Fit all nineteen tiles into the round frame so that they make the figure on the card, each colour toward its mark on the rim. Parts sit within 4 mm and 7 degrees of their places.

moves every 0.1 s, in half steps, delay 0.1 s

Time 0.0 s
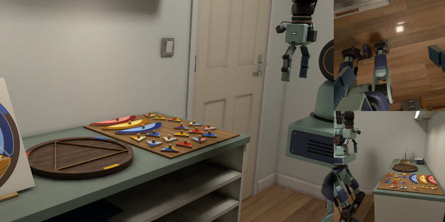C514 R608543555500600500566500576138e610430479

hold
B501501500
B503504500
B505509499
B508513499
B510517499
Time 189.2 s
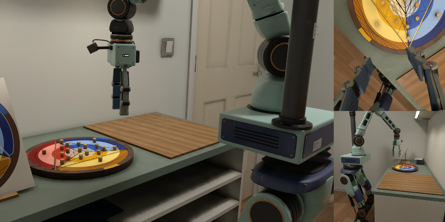C514 R465562513499600500461500592070e534438497

hold
hold
hold
hold
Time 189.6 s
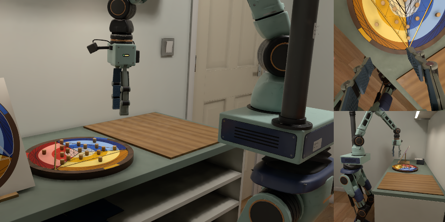C514 R465562513499600500461500592070e534438497

done
